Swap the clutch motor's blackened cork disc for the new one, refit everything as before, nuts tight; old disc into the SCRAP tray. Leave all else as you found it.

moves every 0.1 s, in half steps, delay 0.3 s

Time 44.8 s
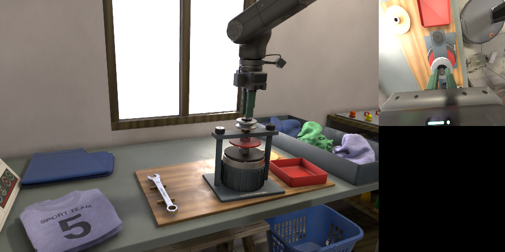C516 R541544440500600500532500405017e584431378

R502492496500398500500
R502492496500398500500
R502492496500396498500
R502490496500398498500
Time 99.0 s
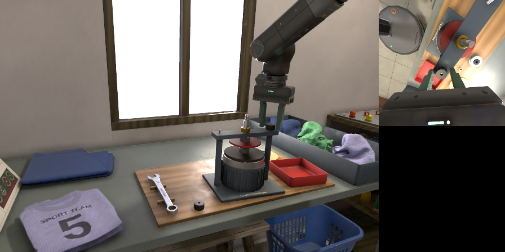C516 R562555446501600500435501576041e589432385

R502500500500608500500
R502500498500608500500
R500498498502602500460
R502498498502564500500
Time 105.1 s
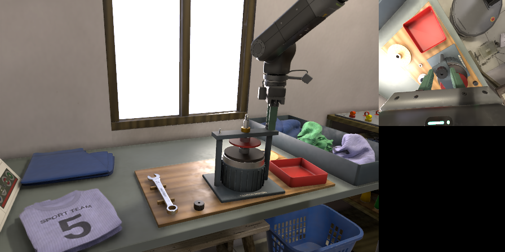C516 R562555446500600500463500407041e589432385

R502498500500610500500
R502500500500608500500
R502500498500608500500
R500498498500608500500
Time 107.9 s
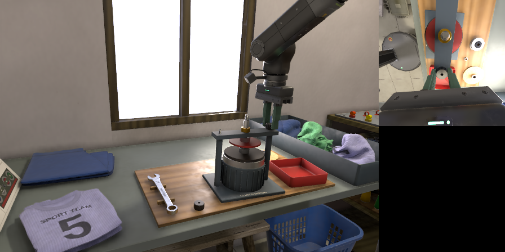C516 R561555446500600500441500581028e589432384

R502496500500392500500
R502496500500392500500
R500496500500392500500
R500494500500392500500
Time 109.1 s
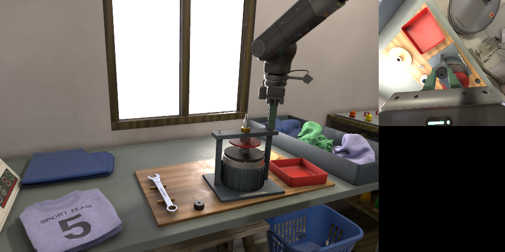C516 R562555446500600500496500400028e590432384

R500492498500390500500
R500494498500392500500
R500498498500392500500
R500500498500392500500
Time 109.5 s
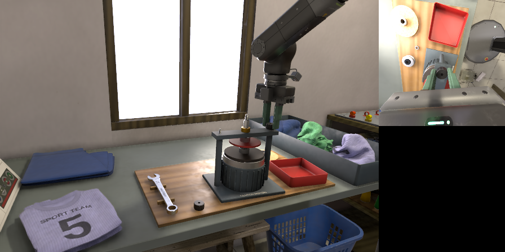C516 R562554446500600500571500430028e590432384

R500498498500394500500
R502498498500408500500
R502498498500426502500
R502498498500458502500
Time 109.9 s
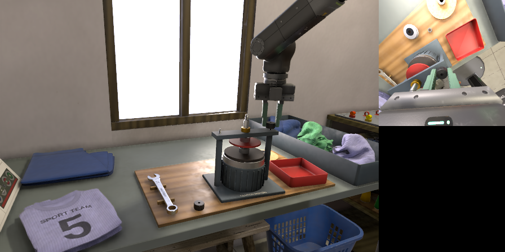C516 R562554446500600500600500494028e590432384

hold
hold
R500478500500502500500
R500462506500506500500
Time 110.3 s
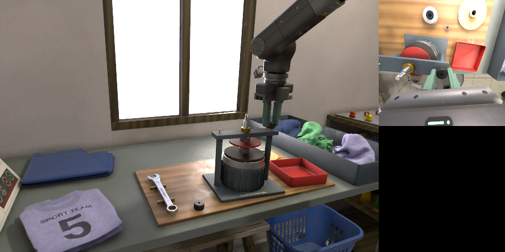C516 R562553446500600500588500547028e590432384

R496474526500516500500
R488500551500528500500
R483530573500538500500
R482550583502544500500
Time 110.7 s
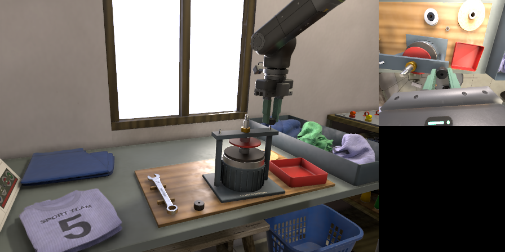C516 R561549446500600500589500545028e591431383

R482562585502544500500
R484566581502544500500
R484572575500544500500
R485574573502544500500
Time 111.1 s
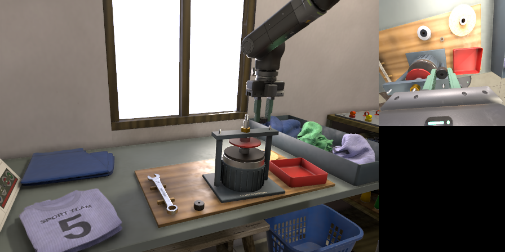C516 R557556463500600500599500516028e584443398

R485578571502544500500
R485582565502544500500
R488588555502542500500
R491588545502540502500
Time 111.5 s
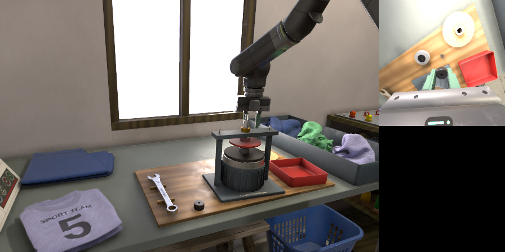C516 R554573481500600499598499482028e578460414

R494576528502528502500
R497560510500516500500
R500540500
R500526498
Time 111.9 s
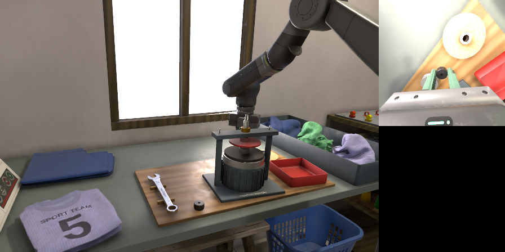C516 R551592492500600499588500453028e574477424

R500510498
hold
hold
R502498498502500500514
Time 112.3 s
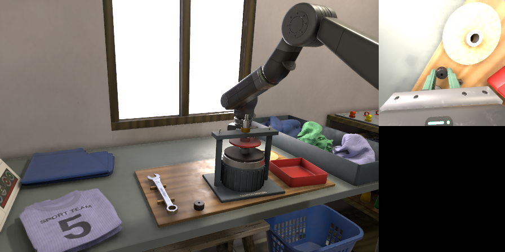C516 R551601493500600499586499449028e573482426

hold
R500498498500500500500
hold
hold
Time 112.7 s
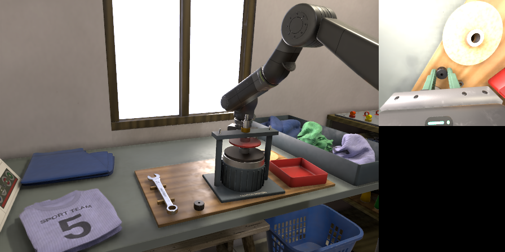C516 R551601493500600500586500449041e573482425

hold
R502472498500502500500
R500444496500506500521
R499420484500516500500
R496410470500526500500
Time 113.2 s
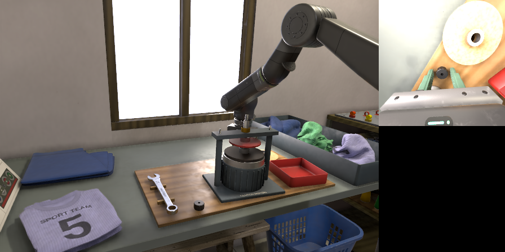C516 R551600493500600500586500449042e573480425

R493406455500530500500
R492410447500528500500
R490414443500528500500
R488416439500528500500
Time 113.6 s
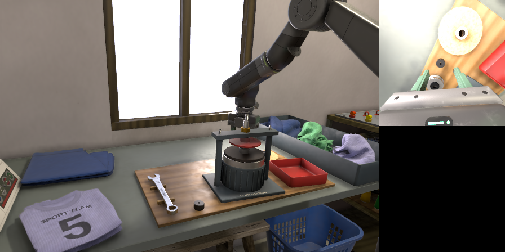C516 R550583488500600500578500437063e575466417

R489420435498526500500
R489422431498526500500
R489424431500526500500
R489424429500526500500
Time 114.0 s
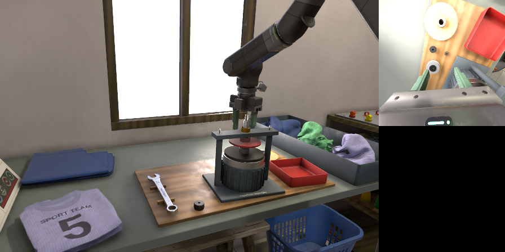C516 R547564476500600500562500422063e578450404

R488428425498524500500
R488434423498522500500
R486444421500520500500
R486456421500518500500
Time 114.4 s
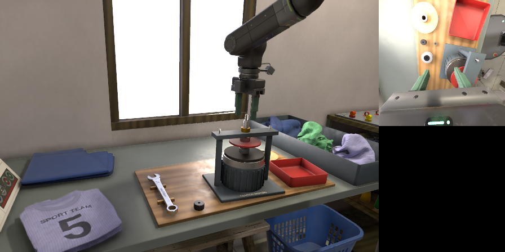C516 R545547460500600500546501411063e582438389

R490488439498516500500
R495522462498514500500
R499556482
R500576494
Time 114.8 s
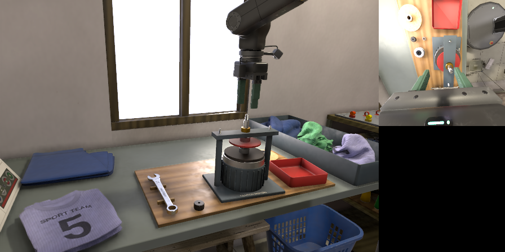C516 R542537443500600501532501405063e586430377

R500576498
R502562498
R502542498
R502526498
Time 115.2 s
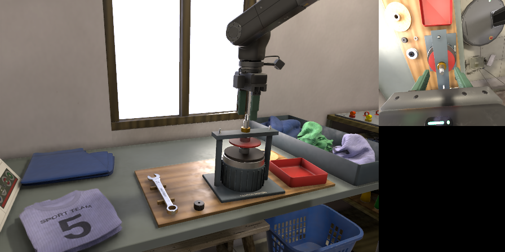C516 R541550440500600500527499404063e581434381

R502510498
hold
R502498500
R502498500500500500460
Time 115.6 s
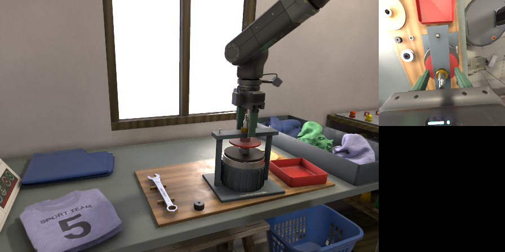C516 R541559440500600500527500404063e578437383

R502498500500500500460
R502498498500500500460
hold
hold
R500500500502500500460
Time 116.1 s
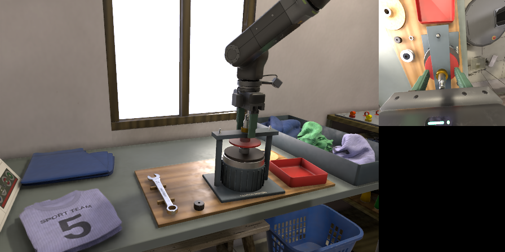C516 R541559440500600500527500404063e578437383

R502500500502500500490
R502500498500500500490
R502500498500500500490
hold
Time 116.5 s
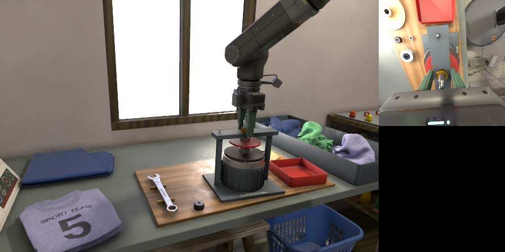C516 R541559440500600500527500404042e578437383

hold
hold
hold
R502484498
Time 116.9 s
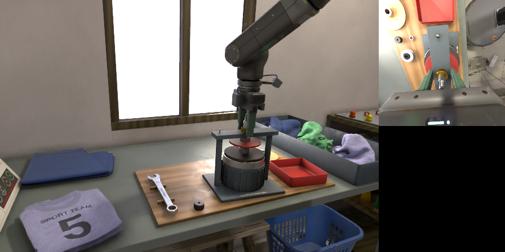C516 R541559440500600500527500404042e578437383

R502468498
R500454500
R502450500
R502450500
R502450498
R502450498
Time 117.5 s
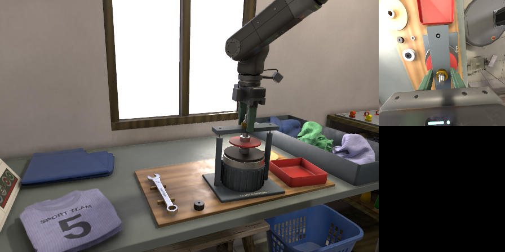C516 R541552440500600500527500404042e581434380

R500450500500502500500
R494450500500512500500
R484446501500524502500
R466446503500532500500
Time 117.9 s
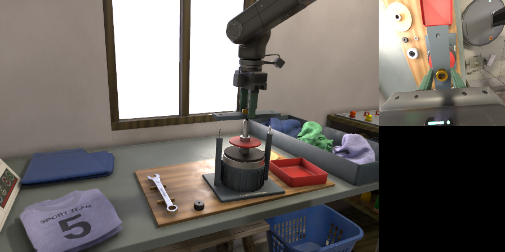C516 R541542440500600500527500404042e585430377

R443450506500538500500
R419464510500542500500
R403478511500546500500
R399502511500548502500
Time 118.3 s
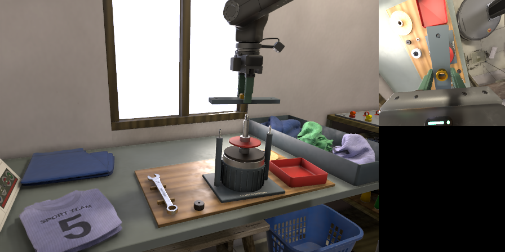C516 R535531441500600500508500400042e584430375

R403522511500548502500
R417538508500546502500
R435546507502540500500
R454548505502536500500
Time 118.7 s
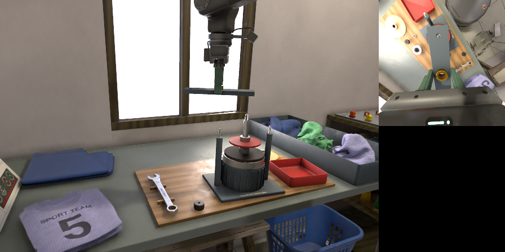C516 R517528443500600500477500403042e575436378

R466550503500534502500
R474550502500532502500
R480548503500530502500
R484548501500528500500
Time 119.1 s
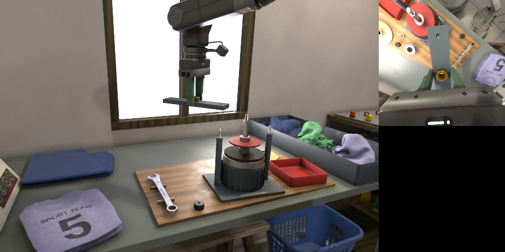C516 R500540445501600500445500417042e560449384

R488548501500528500500
R492550499500528500500
R496548500500528500500
R498548500502528502500
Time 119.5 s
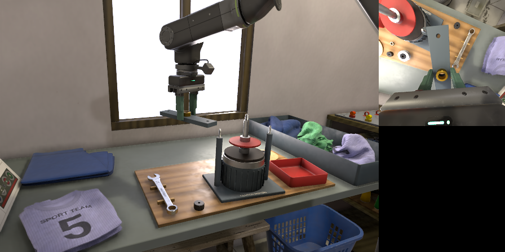C516 R495551446500600500427500432042e555456386

R500548500502528502500
R502546498500516500500
R504548498
R504548500500500500500
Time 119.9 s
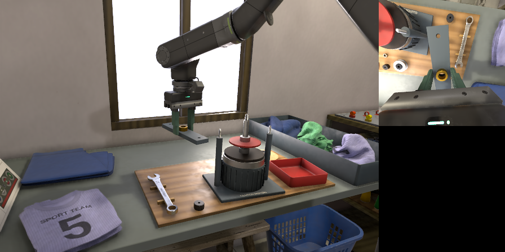C516 R493563446500600500414500449042e551461388

R504548500
R502548500
R502548498
R502546498
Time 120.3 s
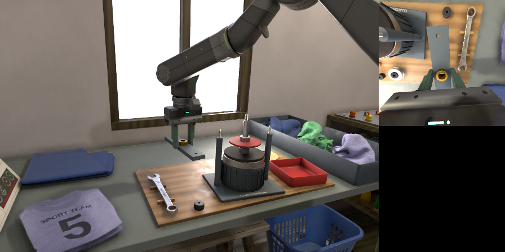C516 R493575446500600500412500453042e548466391

R502548498
R504548498
R504546500
R502540500
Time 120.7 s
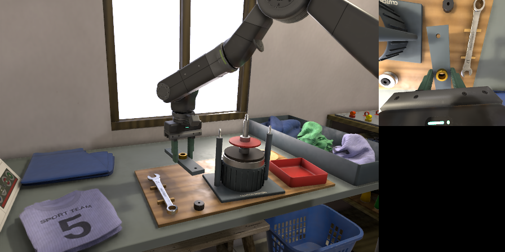C516 R493586446500600500412500453042e545473393

R502536498
R502526498
R502516500
R502504500
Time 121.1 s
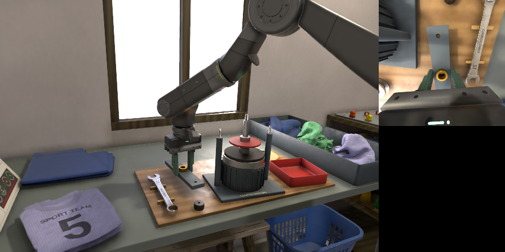C516 R493597446500600500412500453042e542479394

hold
hold
hold
R502498500500500500520
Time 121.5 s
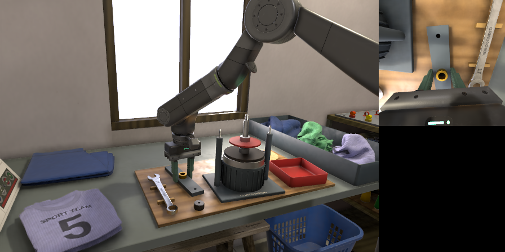C516 R494601446500600500412500453042e542481395

hold
hold
hold
hold
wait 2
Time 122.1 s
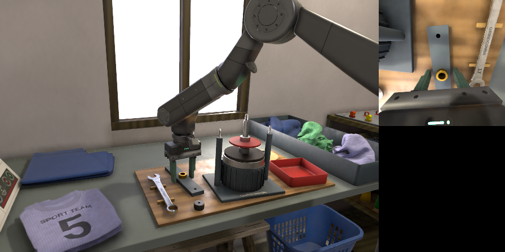C516 R494601446500600500412500453062e542481395

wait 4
R504498498
hold
hold
hold
R502468500
R502436500500500500483
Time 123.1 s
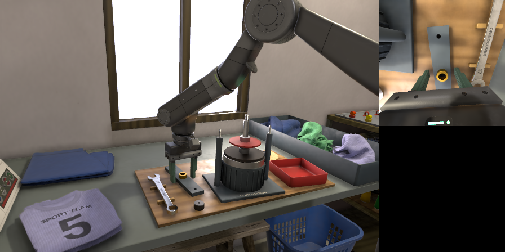C516 R494601446500600500412500453062e542481395

R510412499500502502500
R520406495500504500500
R530404496500506500500
R538408495500506500500
